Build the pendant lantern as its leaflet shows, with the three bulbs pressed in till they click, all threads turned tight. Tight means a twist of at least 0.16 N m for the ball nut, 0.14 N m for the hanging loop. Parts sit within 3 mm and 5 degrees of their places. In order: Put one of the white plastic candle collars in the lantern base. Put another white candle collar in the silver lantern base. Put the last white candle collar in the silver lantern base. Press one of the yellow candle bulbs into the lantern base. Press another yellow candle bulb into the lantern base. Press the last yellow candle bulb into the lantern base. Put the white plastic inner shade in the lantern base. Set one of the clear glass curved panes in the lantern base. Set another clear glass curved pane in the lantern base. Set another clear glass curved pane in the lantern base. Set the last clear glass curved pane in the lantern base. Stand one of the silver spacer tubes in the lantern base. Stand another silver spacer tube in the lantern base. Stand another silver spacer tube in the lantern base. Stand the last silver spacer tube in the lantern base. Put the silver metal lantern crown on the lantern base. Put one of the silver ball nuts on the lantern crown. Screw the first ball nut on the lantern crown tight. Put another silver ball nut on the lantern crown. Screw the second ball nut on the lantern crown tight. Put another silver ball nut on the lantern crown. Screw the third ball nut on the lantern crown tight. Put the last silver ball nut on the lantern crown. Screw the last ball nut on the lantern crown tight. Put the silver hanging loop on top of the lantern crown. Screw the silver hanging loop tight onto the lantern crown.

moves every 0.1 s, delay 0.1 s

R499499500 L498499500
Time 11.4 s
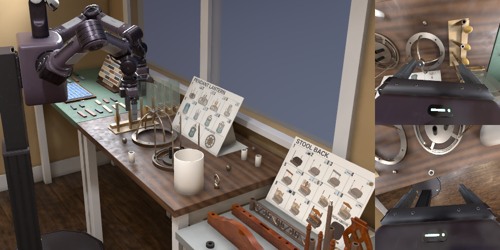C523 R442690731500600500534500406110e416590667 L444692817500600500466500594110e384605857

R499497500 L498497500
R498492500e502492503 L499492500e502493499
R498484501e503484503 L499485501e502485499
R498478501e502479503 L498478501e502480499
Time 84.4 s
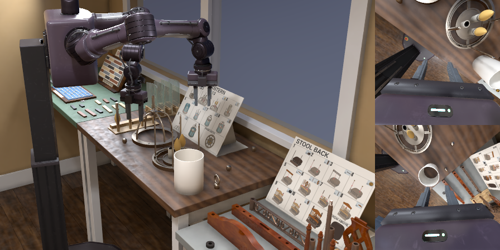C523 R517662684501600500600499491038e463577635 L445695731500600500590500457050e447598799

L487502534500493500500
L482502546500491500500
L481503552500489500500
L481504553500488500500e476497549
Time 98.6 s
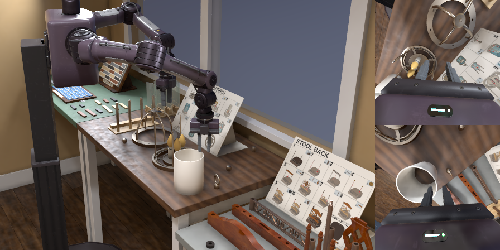C523 R518708677499600500600501491024e469601636 L478693782501600500550500587042e432597831

L491474549e473477521
L491474548e473479518
L491474547e473486517
L491474547e473488515
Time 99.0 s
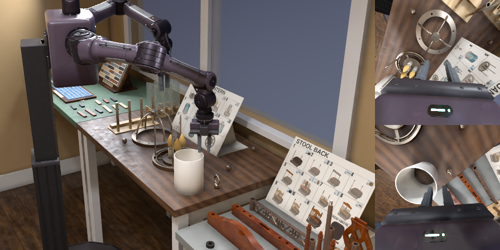C523 R518708678500600500600500491024e469601636 L474680806500600500550500587042e415586845

L491474548e473489513
L491474548e476485508
L491474547e478486506
L492474545e482491505
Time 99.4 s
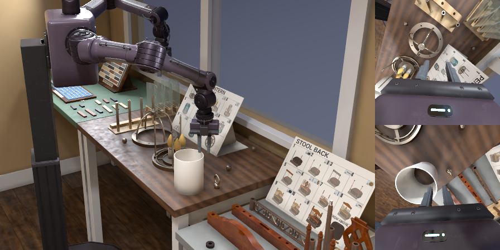C523 R518708678500600500600500491024e469601636 L471669827500600500550500587042e402580850

L492478539e487495503
L493483531e492496501
L496490517
hold
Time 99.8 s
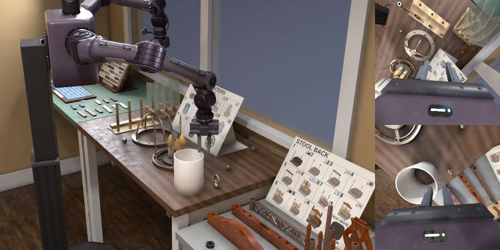C523 R518708678500600500600500491024e469601636 L469661841500600499550500587042e396579852

hold
L499500499
hold
hold
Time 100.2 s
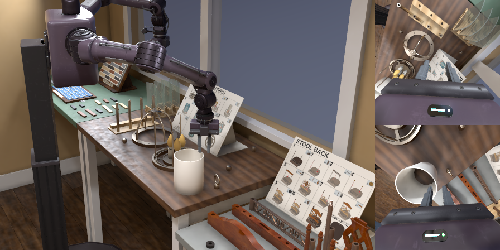C523 R518708678500600500600500491024e469601636 L469661841500600500550500587042e396579852

R498499500
R497498501 L499500499
hold
hold
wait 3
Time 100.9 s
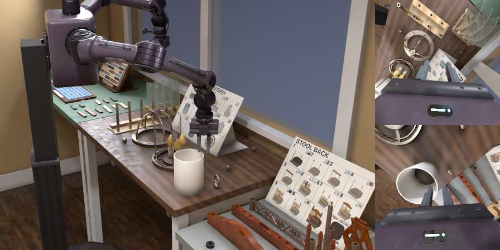C523 R518708678500600500600500491024e469601635 L469662841500600500550500587042e396579852

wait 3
R498510499
R498521499
R498524499
R499521499500500499500
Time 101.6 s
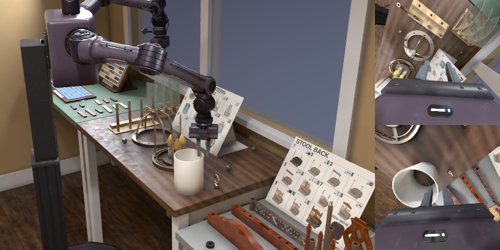C523 R518716678499600500600501491024e471605637 L469661841500600500550500587042e396579852

R499512500
hold
hold
R498499499501500500476
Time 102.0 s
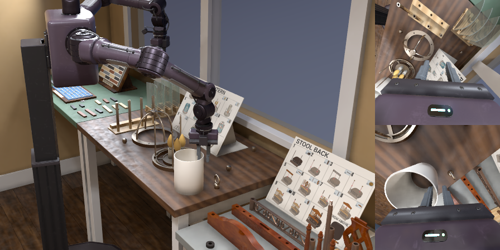C523 R518719678500600500600500491024e471606638 L469662841500600500550500587042e396579852

hold
R499500500500500500500
R499499500
hold
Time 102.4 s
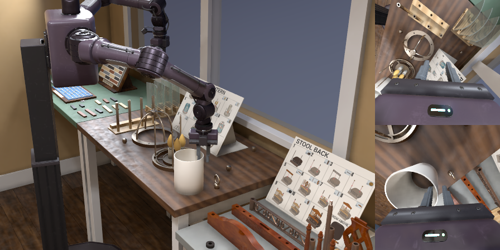C523 R518719678500600500600500491017e471606638 L469661841500600500550500587042e396579852

hold
hold
hold
R498484502
R497468506500501500500
